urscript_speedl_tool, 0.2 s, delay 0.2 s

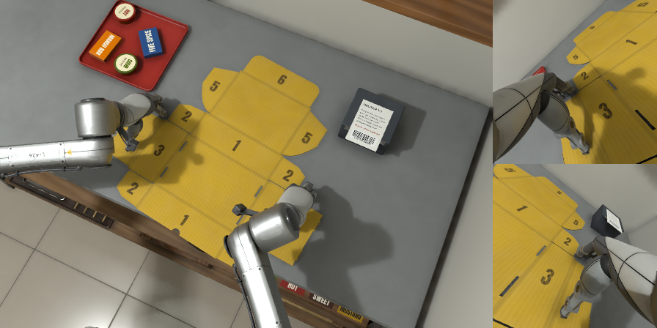R 85 1234 362, -4 100 -6, 53 7 84, 104, tips 9 -10 133, 25 112 135, 6 115 134, -11 113 131. L -255 1234 577, -4 100 -6, -53 -7 -84, 104, tips 9 10 133, 25 -112 135, 6 -115 134, -11 -113 131. Base. Camera 1253, -1 93 37, 100 1 0

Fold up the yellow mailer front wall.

speedl(in_tool([0.026, -0.051, 0.008, 0.03, 0.01, -0.09]), a=5) # right
rq_move(0) # right
set_thumb([0.000, 0.000, 0.000]) # right
set_index([0.000, 0.000, 0.000]) # right
set_middle([0.005, -0.006, 0.000]) # right
set_ring([0.000, 0.000, 0.000]) # right
speedl(in_tool([-0.025, 0.079, 0.002, 0.00, 0.00, -0.09]), a=5) # left
rq_move(0) # left
set_thumb([0.000, 0.000, 0.000]) # left
set_index([0.000, 0.000, 0.000]) # left
set_middle([0.000, 0.005, 0.002]) # left
set_ring([0.000, 0.000, 0.000]) # left
set_base([0.000, 0.000, 0.00])
